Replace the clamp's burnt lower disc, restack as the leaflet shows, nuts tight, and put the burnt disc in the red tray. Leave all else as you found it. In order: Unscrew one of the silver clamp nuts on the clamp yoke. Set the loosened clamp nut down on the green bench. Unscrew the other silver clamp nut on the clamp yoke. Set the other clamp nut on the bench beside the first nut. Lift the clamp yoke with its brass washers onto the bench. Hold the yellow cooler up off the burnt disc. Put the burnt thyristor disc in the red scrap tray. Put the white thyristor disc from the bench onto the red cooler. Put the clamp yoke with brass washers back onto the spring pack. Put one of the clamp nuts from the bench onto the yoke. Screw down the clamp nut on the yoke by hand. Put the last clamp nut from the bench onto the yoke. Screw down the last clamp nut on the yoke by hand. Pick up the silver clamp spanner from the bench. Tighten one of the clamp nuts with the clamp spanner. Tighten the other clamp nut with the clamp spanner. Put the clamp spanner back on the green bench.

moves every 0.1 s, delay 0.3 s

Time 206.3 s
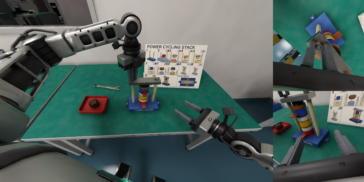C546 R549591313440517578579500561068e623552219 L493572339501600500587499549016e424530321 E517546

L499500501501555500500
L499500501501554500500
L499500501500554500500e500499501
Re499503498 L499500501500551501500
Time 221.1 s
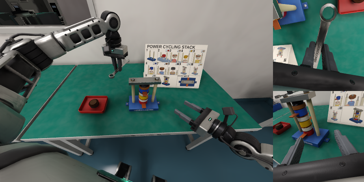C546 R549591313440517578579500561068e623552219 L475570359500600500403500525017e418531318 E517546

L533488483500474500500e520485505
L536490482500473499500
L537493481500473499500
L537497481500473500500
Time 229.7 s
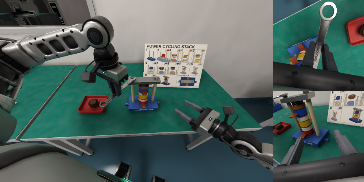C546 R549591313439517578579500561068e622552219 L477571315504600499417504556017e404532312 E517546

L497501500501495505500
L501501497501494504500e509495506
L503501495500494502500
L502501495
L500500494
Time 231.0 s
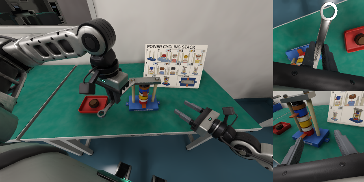C546 R549591313439517578579500561068e623552219 L477570304500600500413500549017e407530313 E517546

L540489513500474500500e537480515
L544489514500473499500e540479512
L546490515500473499500e542484510
L546491516501473499500e544486507
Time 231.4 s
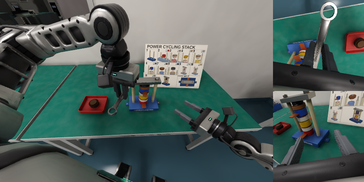C546 R549591313440517578579500561068e623552219 L489564307499600500403499524017e420525319 E517546

L546493516501472500500
L546495515501472499500
L545498516500472499500
L545500516501473499500
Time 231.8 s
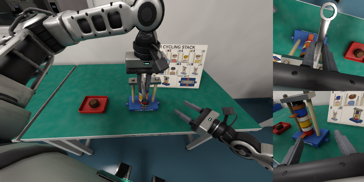C546 R549591313440517578579500561068e623552219 L509560314499600500401499483017e438518322 E517546

L546503516501473500500
L546506516501472499500
L546508516501472499500
L545510516501473499500
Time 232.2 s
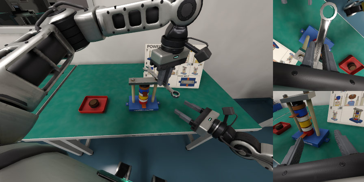C546 R549591313440517578579500561068e623552219 L528560320499600500416499445017e457516321 E517546

L543510515500474500500
L540511515500475500500
L534511513501478499500
L526511510501481499500
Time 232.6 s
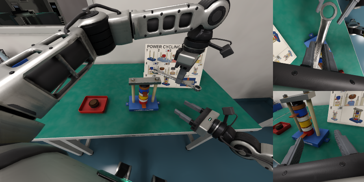C546 R549591313440517578579500561068e623552219 L547564327499600499445499417017e477518316 E517546

L511511507501488500500
L497511504
L490508503e486501509
L488504502e485497509
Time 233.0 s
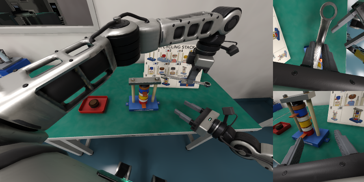C546 R549591313440517578579500561068e623552219 L558569331500600500469500405017e490521308 E517546

L489500500e486497508
L490499499500501500500
L492499497500503500500
L493500496500504501500
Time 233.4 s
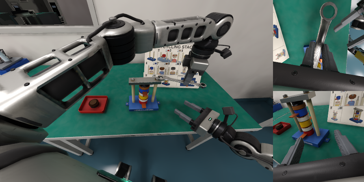C546 R549591313439517578579500561068e623552219 L553571332500600500469500405017e484520312 E517546

L494500496499504501500
L496499495499505500500
L498500496
hold
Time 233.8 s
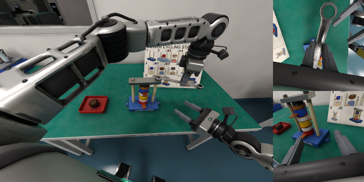C546 R549591313439517578579500561068e623552219 L551571331500600500464500407017e481521314 E517546

hold
hold
hold
L496501491500507500500
L491502483500515500500
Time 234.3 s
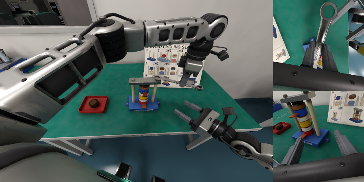C546 R549591313439517578579500561068e623552219 L550571330500600500461500408017e480521315 E517546

L488501480500519500500
L487500480499519500500
L485500481498518501500
L484500482498518501500
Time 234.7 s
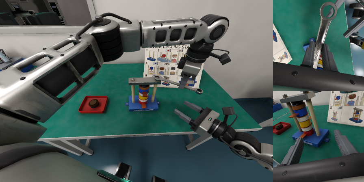C546 R549591313439517578579500561068e623552219 L548571325500600501445501416017e475521316 E517546

L482500483499519501500
L480500483499519502500
L479500485499519502500e483499505
L478500486499518502500e482499505
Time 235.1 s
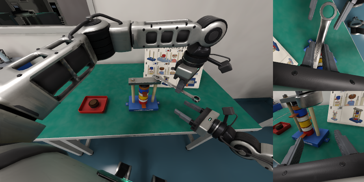C546 R549591313439517578579500561068e623552219 L542571319501600501424502435017e469521319 E517546

L476500487499518502500e481500505
L475500489499519502500e483500504
L474500490499519503500
L473500492499518503500
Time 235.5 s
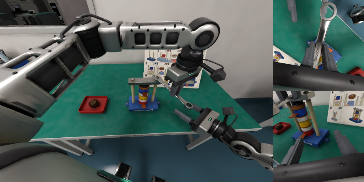C546 R549592313439517578579500561068e623552219 L535572314502600501409502459017e462522321 E517546

L472500494499518503500
L471500496499518503500
L470500498499518503500
L470500500500518504500
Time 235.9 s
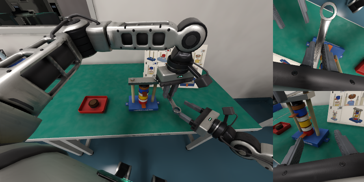C546 R549591313439517578579500561068e623552219 L527571311503600501401503485017e454522322 E517546

L469500502500518504500
L469500504500519504500
L469500506501519504500
L469501508501518504500
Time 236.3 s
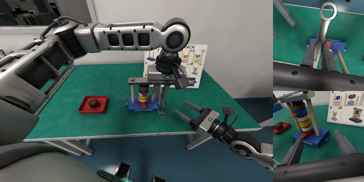C546 R549591313439517578579500561068e622552219 L519571311503600500401503513017e446523323 E517546

L469501511501518504500
L469500513501518504500
L472500514501515504500e481496497
L475501513502512504500e485495497
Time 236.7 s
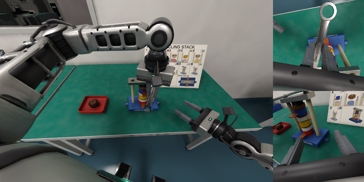C546 R549591313439517578579500561068e622552219 L511571313503600499409503540017e438525323 E517546

L478501513502509504500e488499498
L480501512502507504500
hold
L485501509502501504500
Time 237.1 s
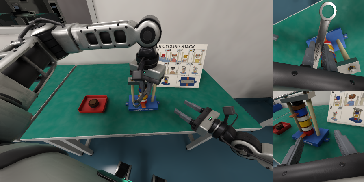C546 R549591313439517578579500561068e622552219 L506571316504600498418504558017e432525323 E517546

hold
hold
L492500504502497504500
L497500500502495504500
L501501498501494504500
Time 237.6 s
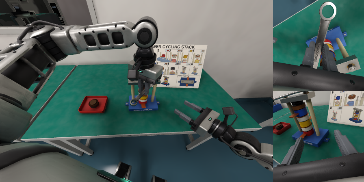C546 R549591314439517578579500561068e622552219 L505571317504600498421504561017e431525323 E517546

L503501496501494503500
L502500495500495501500
L499499494
L496499490
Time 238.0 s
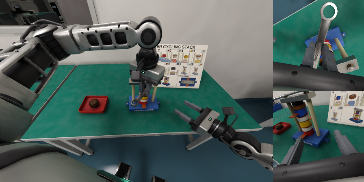C546 R549591313440517578579500561068e623552219 L507572316500600500418500557017e436524323 E517546

L495499486
L495499484
L494497485
L493490490500501500500
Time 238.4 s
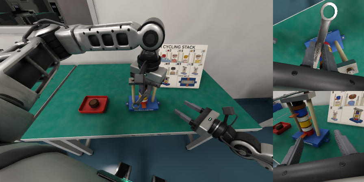C546 R549591313439517578579500561068e623552219 L506572312500600500416500555017e435524323 E517546

L489484499500503500500
L479483516500507500500
L469485530500512500500
L463487539500514500500
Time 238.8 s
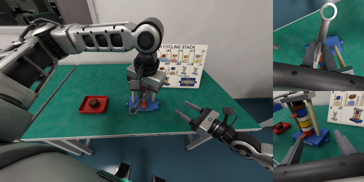C546 R549591313439517578579500561068e623552219 L503569307500600500417500555017e433523322 E517546

L461488541500515501500e463498487
L460492543500515501500
L460497543501516500500
L461506543501516500500
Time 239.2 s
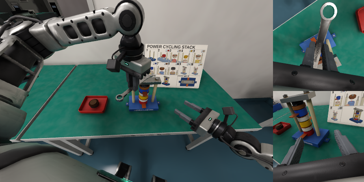C546 R549591313439517578579500561068e623552219 L490563320501600499427501569017e418522318 E517546

L462514542501515501500
L463522540500517501500
L465528538500519500500
L467534536501519500500
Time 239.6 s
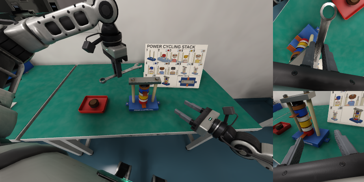C546 R549591313439517578579500561068e623552219 L473563338500600500445501584017e407525312 E517546

L470538534501518500500e492509495
L472542531501517500500
L473544530501516500500
L473545529501515500500
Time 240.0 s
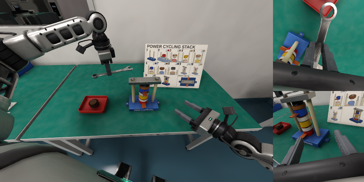C546 R549591313439517578579500561068e623552219 L458575354500600499469501595017e402531309 E517546

L475545529501515500500
L475546529500516500500
L476545528500516500500
L479542525501514500500
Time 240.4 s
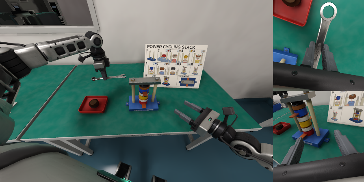C546 R549591313440517578579500561068e623552219 L446594367500600500492500600017e403537310 E517546

L484537520501511500500
L491530512501506500500
L498524506
L501517502
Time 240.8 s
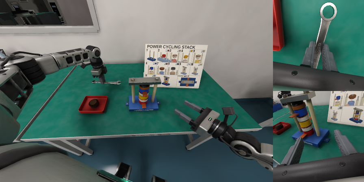C546 R549591313440517578579500561068e623552219 L435613378500600499513501599017e410544313 E517546

L501511500
hold
L501502500500501500517
hold
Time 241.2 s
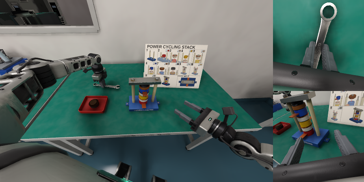C546 R549591313440517578579500561068e623552219 L434622380500600500516500599017e413548314 E517546

hold
hold
hold
hold
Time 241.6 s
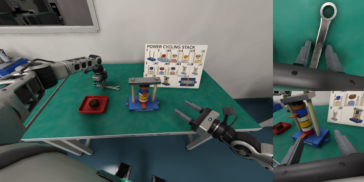C546 R549591313439517578579500561068e623552219 L434623380500600500517500599034e413548314 E517546

L500488500
L500475499500500500503e491485499
L501464495
L501459488500500500511
L501454476
L501452465500500500512
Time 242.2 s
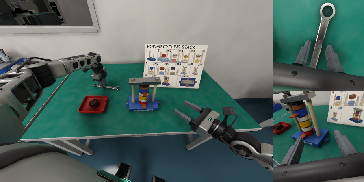C546 R549591313439517578579500561068e623552219 L434616380500600500517500599037e409543313 E517546

L501452459
L502456459
L502470466
L502485476
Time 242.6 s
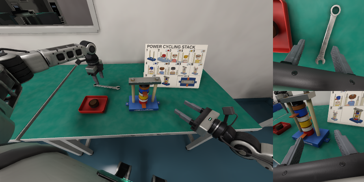C546 R549591313439517578579500561068e623552219 L435596368500600501517499599060e396536305 E517546

L501496487
hold
hold
hold
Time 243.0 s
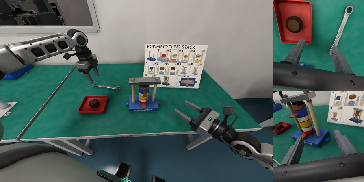C546 R549591313439517578579500561068e623552219 L435585355500600501517499599060e390533299 E517546

hold
hold
hold
hold
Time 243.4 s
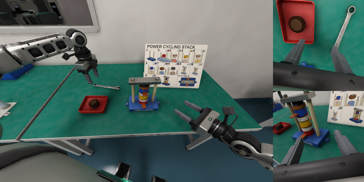C546 R549591313439517578579500561068e623552219 L435585355500600500517500599060e390533299 E517546

hold
hold
hold
hold
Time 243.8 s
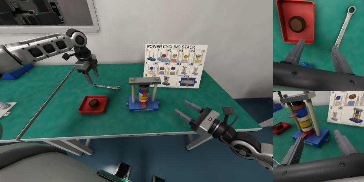C546 R549591313439517578579500561068e623552219 L435585355500600500517500599060e390533299 E517546

hold
hold
hold
hold
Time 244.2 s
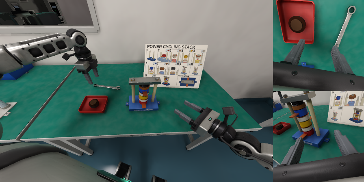C546 R549591313439517578579500561068e623552219 L435585355500600500517500599060e390533299 E517546

done
